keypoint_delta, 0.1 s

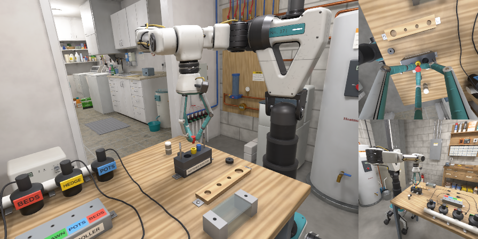R 26 253 597, 0 100 0, -100 0 8, 13, tips 0 -13 199, 11 6 199, -11 7 199. Base. Camera 365, -2 30 95, 100 7 0

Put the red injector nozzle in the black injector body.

R500504500488499502514499500t500506498i492495497m508496497 B500500500
